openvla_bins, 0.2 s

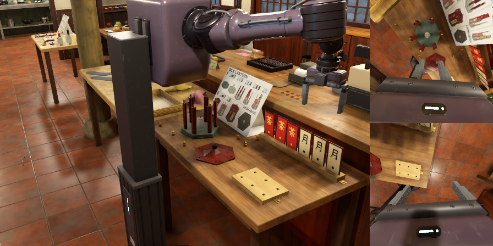R 449 -59 1129, 3 91 41, 70 27 -66, 110. L 98 -302 1683, 4 91 41, 99 3 -15, 36. Base. Camera 826, -4 -91 -41

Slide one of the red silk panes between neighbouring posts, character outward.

128 128 128 128 128 128 255 128 128 128 128 128 128 83 139 144 152
